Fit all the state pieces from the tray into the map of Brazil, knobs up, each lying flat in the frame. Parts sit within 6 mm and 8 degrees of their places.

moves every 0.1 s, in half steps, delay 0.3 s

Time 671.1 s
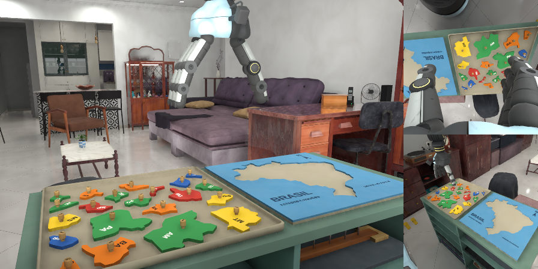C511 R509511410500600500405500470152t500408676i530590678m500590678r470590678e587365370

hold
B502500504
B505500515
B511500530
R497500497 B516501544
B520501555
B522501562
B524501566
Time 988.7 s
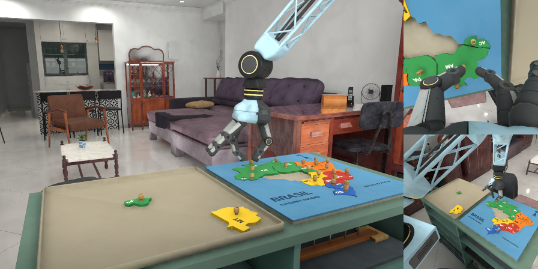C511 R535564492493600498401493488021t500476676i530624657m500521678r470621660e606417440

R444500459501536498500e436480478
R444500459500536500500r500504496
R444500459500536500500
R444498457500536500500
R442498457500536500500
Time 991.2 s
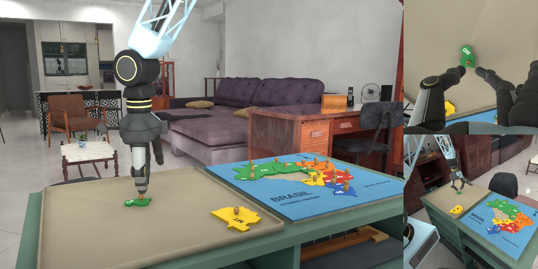C511 R462567439500600505500495600021t500477676i530624657m500521678r470622659e529411398

hold
R500512500
R498524499
R500528500
R500520500
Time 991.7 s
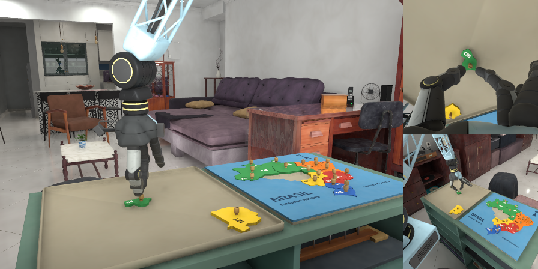C511 R461568438500600506505494600021t500477676i530624657m500521678r470622659e527411397

R502510501
R500504500
hold
hold
Rt500501500m500498500r500503498
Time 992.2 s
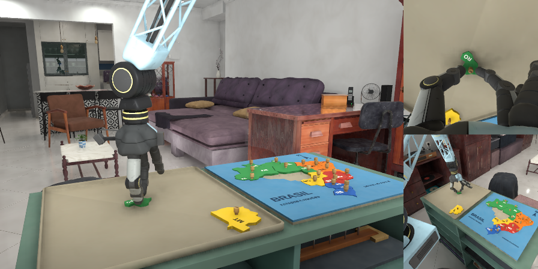C511 R461573438500600506505494600021t500477676i530624657m500521678r470622659e525415398

Rt500505500m500495500
Rm500495500
Rt500505500m500495500
Rt500505500m500495500
Rt500502500m500499500
Rt500504498i500498502m500493497r500498502
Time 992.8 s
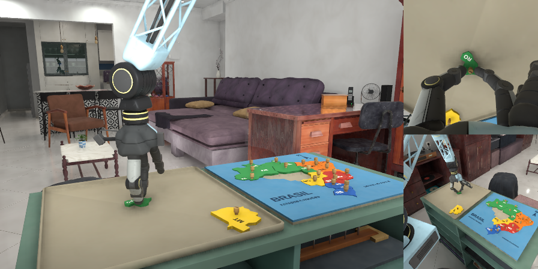C511 R461573438500600506505494600013t500480676i530624657m500516678r470624657e525415398

Rt500507497i500493505m500487494r500493506
R500498500t500510496i500493506m500482492
R500484500i500492506m500484493r500492506
R502468501t500510496i500492506m500484493r500492506
R506458502498494499500i500492506r500492506
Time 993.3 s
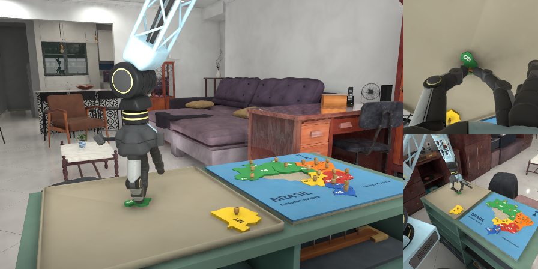C511 R461573438500600506505494600007t500483675i530620660m500513677r470621660e525415398

R511458505498484499500i500492505r500492505
R521466513500474500500i500492505r500492505
R534478517500466500500i500492505r500492505e544478526
R546488521500462500500i500492505r500492505
R550496526500460500500i500492504r500492505
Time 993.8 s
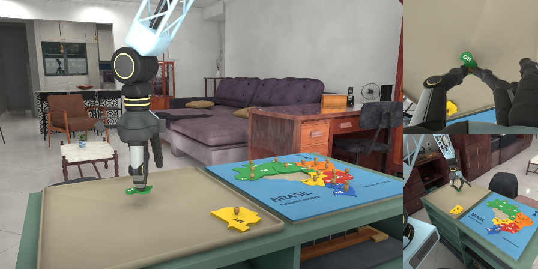C511 R462564439500600505497495600006t500483675i530609669m500513677r470609669e529410397

R549500524500460500500i500493503r500494503
R549500524498462499500
R550500526498464499500i500497502
R550500526500462500500i500498501r500498500
R551500524500462500500
